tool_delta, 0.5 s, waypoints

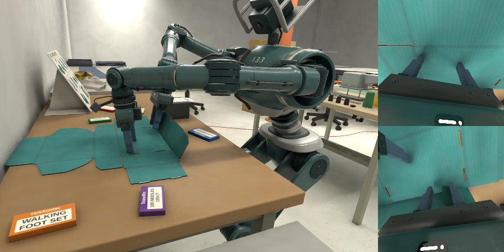R -117 280 857, -22 97 -8, -34 0 94, 40. L -171 303 720, 12 99 2, -12 0 99, 80. Base. Camera 319, 1 31 95, 100 -4 0

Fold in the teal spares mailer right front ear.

R500499503500500500499 L503500517498499501501 B500500500
